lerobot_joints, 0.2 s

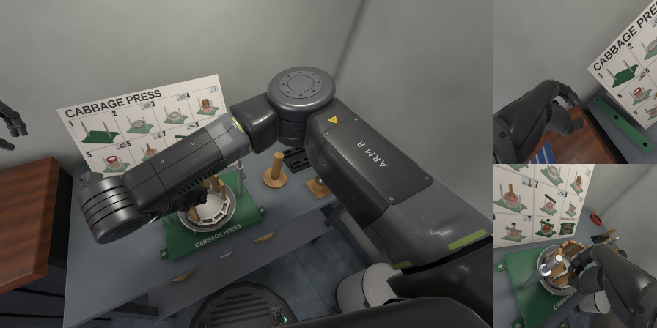R joints 95 -12 -101 102 71 -113 148, 338 89 128, 3 -3 -100, 80 -60 4, 4, tips 14 37 124, 24 56 125, 6 57 125, -10 42 56, -22 41 51. L joints 108 79 -93 100 79 -68 27, 491 449 256, 0 0 -100, -100 -7 0, 29, tips 15 -25 124, 23 -69 125, 6 -69 125, -10 -40 66, -21 -39 60. Torso joints 290. Base. Head -9 49. Camera 89 -8 574, 61 -11 -78, -16 -99 1
{"right_j1.pos": 95.2, "right_j2.pos": -11.6, "right_j3.pos": -100.7, "right_j4.pos": 102.2, "right_j5.pos": 70.7, "right_j6.pos": -112.6, "right_j7.pos": 148.5, "right_grip.pos": 4, "right_thumb_x.pos": 14.3, "right_thumb_y.pos": 37.4, "right_thumb_z.pos": 123.8, "right_index_x.pos": 23.5, "right_index_y.pos": 56.4, "right_index_z.pos": 125.2, "right_middle_x.pos": 5.9, "right_middle_y.pos": 56.7, "right_middle_z.pos": 124.9, "right_ring_x.pos": -10.1, "right_ring_y.pos": 42.2, "right_ring_z.pos": 56.2, "right_little_x.pos": -21.8, "right_little_y.pos": 41.5, "right_little_z.pos": 51.2, "left_j1.pos": 108.0, "left_j2.pos": 79.0, "left_j3.pos": -92.9, "left_j4.pos": 99.7, "left_j5.pos": 78.8, "left_j6.pos": -68.3, "left_j7.pos": 26.7, "left_grip.pos": 30, "left_thumb_x.pos": 15.1, "left_thumb_y.pos": -25.1, "left_thumb_z.pos": 124.5, "left_index_x.pos": 23.4, "left_index_y.pos": -68.7, "left_index_z.pos": 125.5, "left_middle_x.pos": 6.4, "left_middle_y.pos": -68.8, "left_middle_z.pos": 125.2, "left_ring_x.pos": -9.9, "left_ring_y.pos": -40.3, "left_ring_z.pos": 66.0, "left_little_x.pos": -21.5, "left_little_y.pos": -39.2, "left_little_z.pos": 59.8, "t1.pos": 289.7, "forward.pos": 0.0, "left.pos": 0.0, "turn_left.pos": 0.0, "pan.pos": -9.1, "tilt.pos": 49.0}

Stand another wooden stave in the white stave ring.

{"right_j1.pos": 92.8, "right_j2.pos": -11.5, "right_j3.pos": -100.6, "right_j4.pos": 101.8, "right_j5.pos": 68.2, "right_j6.pos": -113.6, "right_j7.pos": 148.0, "right_grip.pos": 5, "right_thumb_x.pos": 14.3, "right_thumb_y.pos": 36.4, "right_thumb_z.pos": 123.9, "right_index_x.pos": 23.6, "right_index_y.pos": 58.0, "right_index_z.pos": 125.2, "right_middle_x.pos": 5.8, "right_middle_y.pos": 58.3, "right_middle_z.pos": 125.0, "right_ring_x.pos": -10.2, "right_ring_y.pos": 42.5, "right_ring_z.pos": 55.9, "right_little_x.pos": -21.3, "right_little_y.pos": 41.1, "right_little_z.pos": 51.6, "left_j1.pos": 108.1, "left_j2.pos": 79.0, "left_j3.pos": -92.9, "left_j4.pos": 99.7, "left_j5.pos": 78.9, "left_j6.pos": -68.4, "left_j7.pos": 26.7, "left_grip.pos": 30, "left_thumb_x.pos": 15.3, "left_thumb_y.pos": -25.5, "left_thumb_z.pos": 124.5, "left_index_x.pos": 23.4, "left_index_y.pos": -68.8, "left_index_z.pos": 125.4, "left_middle_x.pos": 6.4, "left_middle_y.pos": -68.8, "left_middle_z.pos": 125.2, "left_ring_x.pos": -9.9, "left_ring_y.pos": -40.3, "left_ring_z.pos": 65.8, "left_little_x.pos": -21.3, "left_little_y.pos": -39.2, "left_little_z.pos": 59.8, "t1.pos": 289.4, "forward.pos": 0.0, "left.pos": 0.0, "turn_left.pos": 0.0, "pan.pos": -9.2, "tilt.pos": 49.0}
